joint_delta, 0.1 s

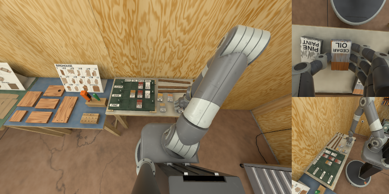R joints 29 38 1 134 -5 9 -117, 380 -168 30, 0 0 -100, 0 100 0, 44, tips 0 -34 175, 30 33 178, 0 33 178, -30 33 178. Torso joints 866. Base. Camera 7 157 878, 50 1 -87, 1 -100 0

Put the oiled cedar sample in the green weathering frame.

R502465503509490530495485t500516496i500490498m500491498r500489498 B500500500
